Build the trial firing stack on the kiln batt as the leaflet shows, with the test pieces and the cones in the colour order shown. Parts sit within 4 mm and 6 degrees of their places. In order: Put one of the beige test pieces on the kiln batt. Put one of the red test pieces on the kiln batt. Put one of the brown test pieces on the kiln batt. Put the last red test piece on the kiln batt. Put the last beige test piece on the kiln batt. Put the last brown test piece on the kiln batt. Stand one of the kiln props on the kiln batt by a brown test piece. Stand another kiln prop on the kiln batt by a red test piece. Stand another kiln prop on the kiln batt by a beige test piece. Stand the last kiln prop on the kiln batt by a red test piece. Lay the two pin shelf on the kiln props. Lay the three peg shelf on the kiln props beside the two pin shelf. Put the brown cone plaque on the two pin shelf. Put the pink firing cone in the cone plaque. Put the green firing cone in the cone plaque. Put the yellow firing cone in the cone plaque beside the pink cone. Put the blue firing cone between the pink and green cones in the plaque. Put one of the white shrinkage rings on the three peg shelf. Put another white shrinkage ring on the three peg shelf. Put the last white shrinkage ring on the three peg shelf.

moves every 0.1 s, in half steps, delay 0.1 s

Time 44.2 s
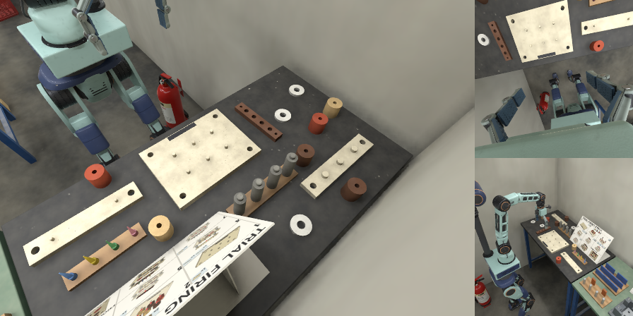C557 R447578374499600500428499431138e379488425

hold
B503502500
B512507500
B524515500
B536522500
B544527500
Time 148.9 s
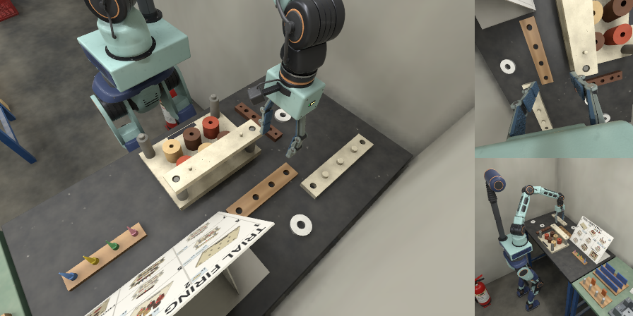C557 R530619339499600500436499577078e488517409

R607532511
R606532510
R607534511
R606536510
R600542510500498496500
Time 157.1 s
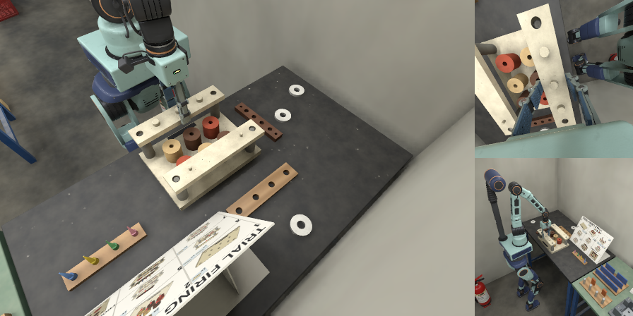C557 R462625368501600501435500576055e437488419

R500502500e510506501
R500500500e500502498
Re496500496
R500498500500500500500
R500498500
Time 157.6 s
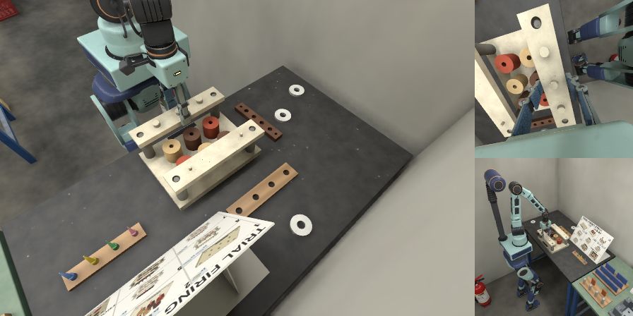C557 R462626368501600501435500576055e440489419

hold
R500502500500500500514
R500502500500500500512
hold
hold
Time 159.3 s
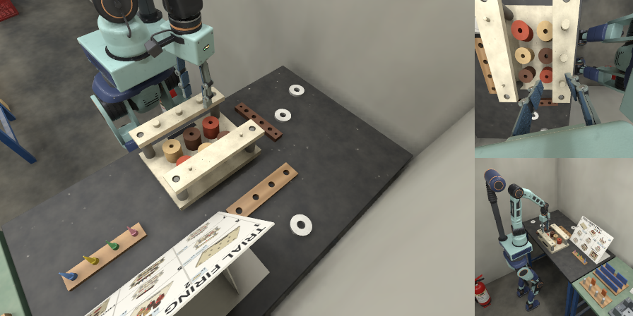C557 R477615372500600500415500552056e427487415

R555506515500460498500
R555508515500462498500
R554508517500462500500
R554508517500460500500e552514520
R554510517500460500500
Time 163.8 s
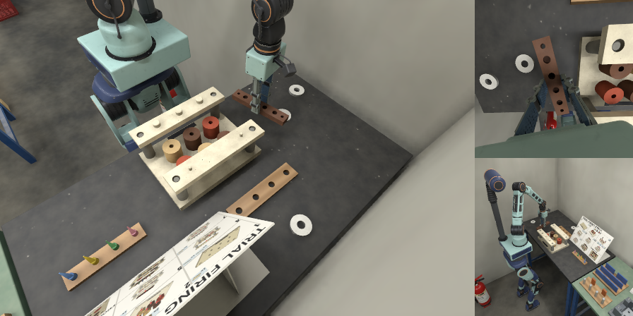C557 R520632385501600500443501418033e471502423

R495436489500462500500
R488438484500464500500
R484442478500464500500
R481450470500464500500e467486492
R477456459500464502500
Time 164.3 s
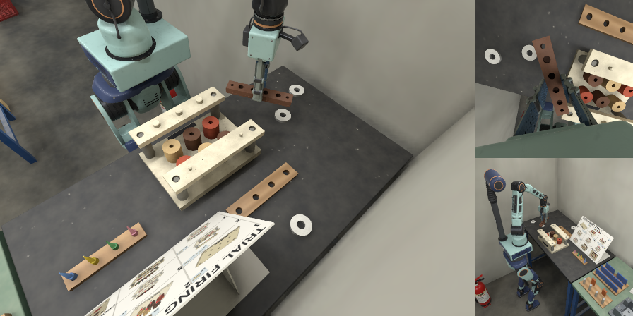C557 R517616381501600501474501403033e459495420

R471466452498464502500
R468476448498464500500
R464488445500462500500
R466496446500464502500
R466500446498464502500
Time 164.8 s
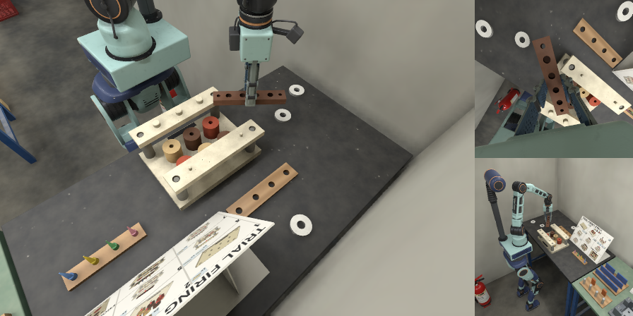C557 R509609367500600501509501400033e453493416

R466504446498464500500
R464506445500464500500
R466508446500464500500
R466510446498464500500
R464510443498464502500
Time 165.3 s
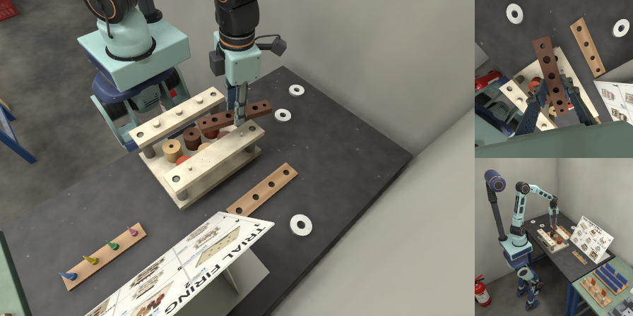C557 R500611352501600501542500409033e453493409

R461512439498464502500
R459516437500468500500e514512469
R464520445500478500500e515512472
R476518461498490500500
R488510480
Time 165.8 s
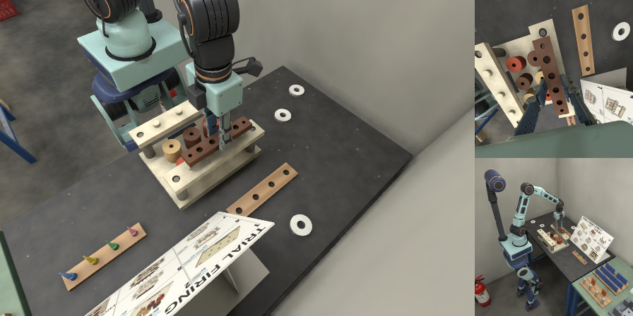C557 R491616337500600501565501424033e456496401

hold
hold
hold
R500500500
R502502500502500500500
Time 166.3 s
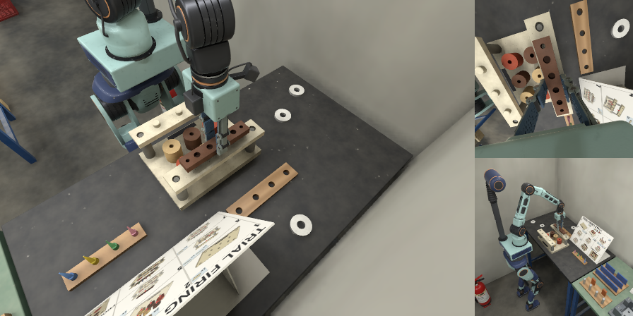C557 R490616336500600500565500424033e456497400

R504506500
R502508500
R500508500
R500508500
R500508500
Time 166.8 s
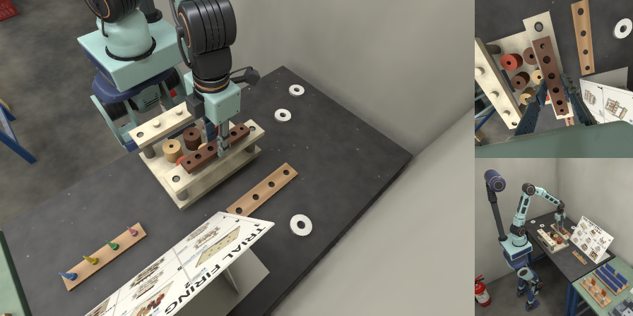C557 R490618336500600501565501424033e458498399

R500508500
R498508500
R498508500
R500508500
hold
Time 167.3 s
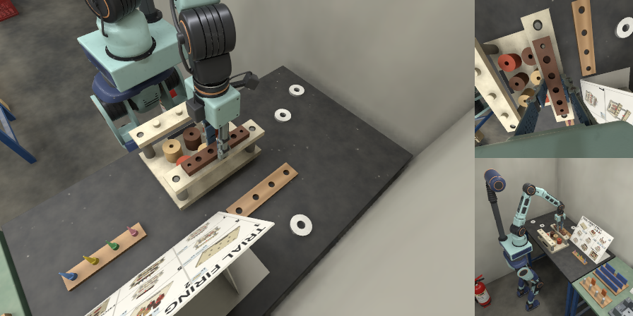C557 R490621336500600501565500424033e459498398

R500502500
R500502500500500500500
hold
R500498500
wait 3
R500500500500500500515
R500500500500500500511
hold
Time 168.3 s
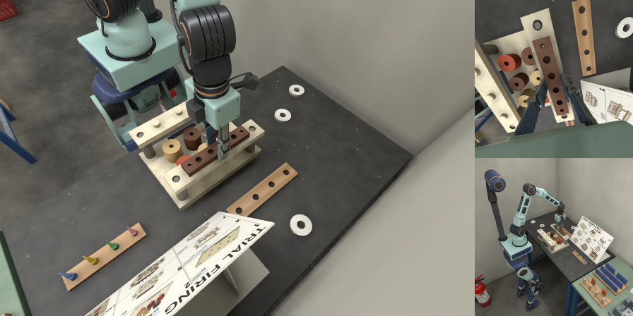C557 R490621336500600501565501424034e459499397

hold
hold
hold
R500482500
R496462496500502500500
R475456477500508500500
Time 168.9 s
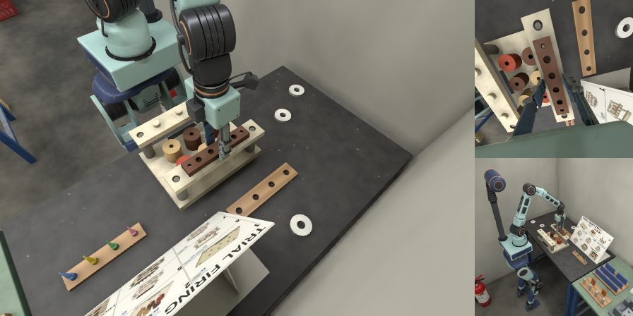C557 R490620336500600501565501424045e458498398

R451462456500518500500
R438480446500528500500
R440494447500534500483
R440504447500536500500
R442508449500536500500
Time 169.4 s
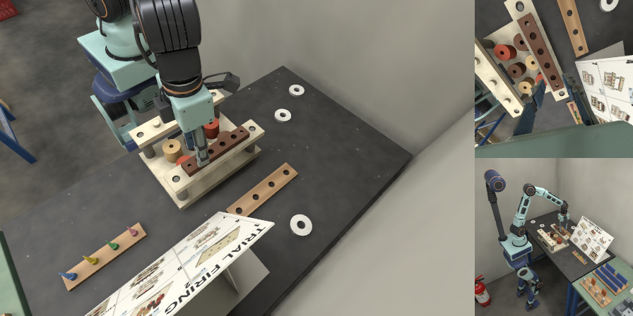C557 R479612325501600501549500413044e454497395

R440508449500536500500e509516471
R442508449500536502500
R442508447498536502500
R442510449498536502500
R441514451498536500500
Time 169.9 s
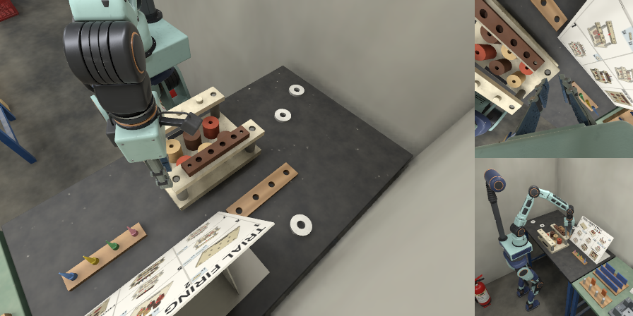C557 R463614311501600501516501401028e455502386

R442518449498536500500
R443524451500536500500
R445530451500536502500
R451544456498534502500e508538451
R458556463498530500500e510540453
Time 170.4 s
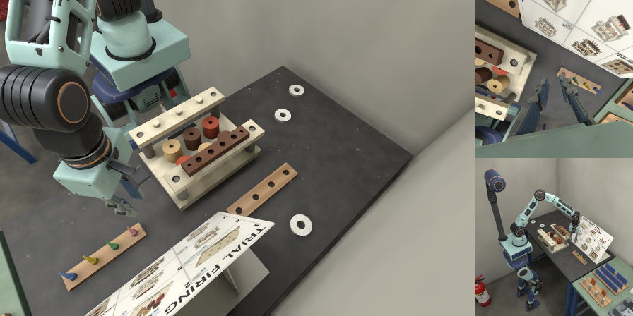C557 R448620297500600501482501402028e455509373

R473554477498520500500
R487544488498510500500
R496524500
R500508500
hold
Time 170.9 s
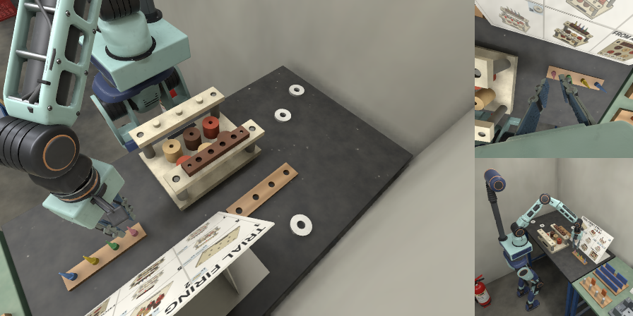C557 R441632292500600500466500406028e457517364

hold
R500514502
R500532504
R500546502
R500550500
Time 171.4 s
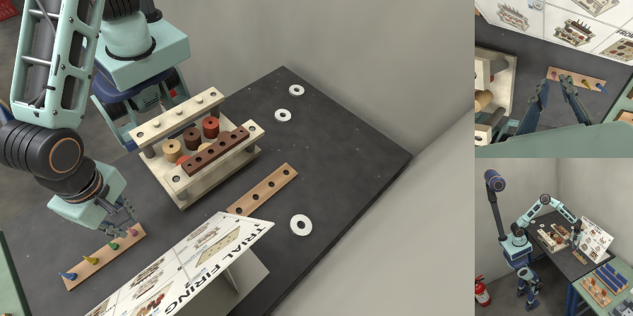C557 R441635292500600500467500406028e457518363

R500548500
R500542502
R500528500
R500518500
R500508500
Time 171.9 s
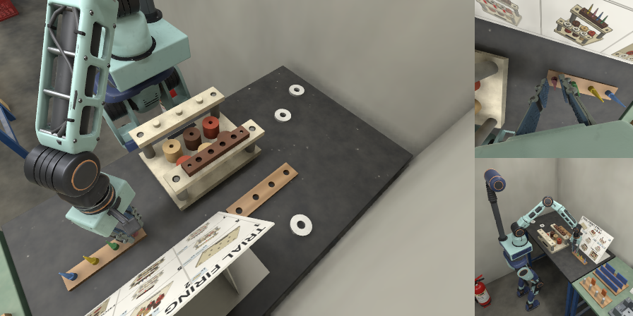C557 R441647292500600500467500406028e457523359

hold
hold
R500500500500500500472
hold
hold
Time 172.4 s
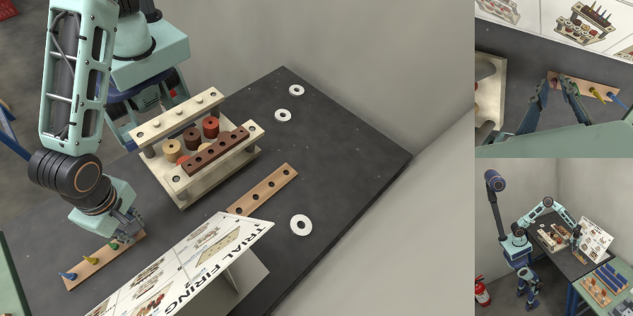C557 R441648292500600500467500406026e457523359

hold
hold
hold
hold
hold
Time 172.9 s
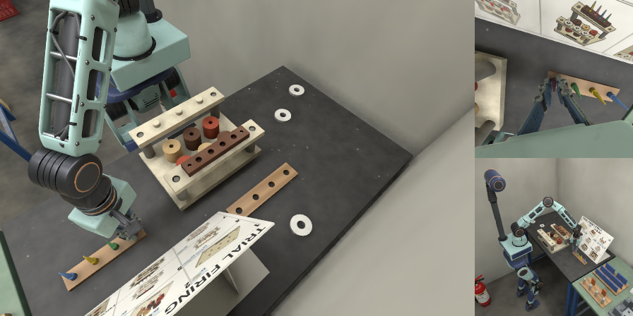C557 R441648292500600500467500406012e457523358

R500480500
R502456500e506482521
R509426507
R520406516
R535404530
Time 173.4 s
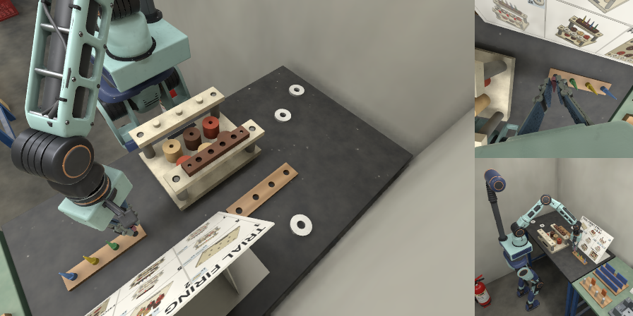C557 R443636293500600499467500406012e458519363

R549414544
R564428556
R573442563
R577456565e514468570
R581462568e512472570
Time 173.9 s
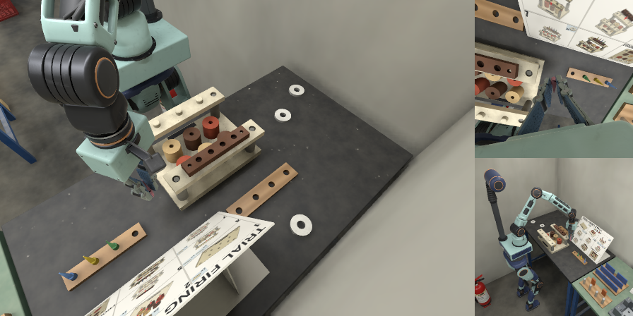C557 R458616307500600499467499406012e459505382

R580466570e504474565
R582468572
R582472572
R582476572
R580490570
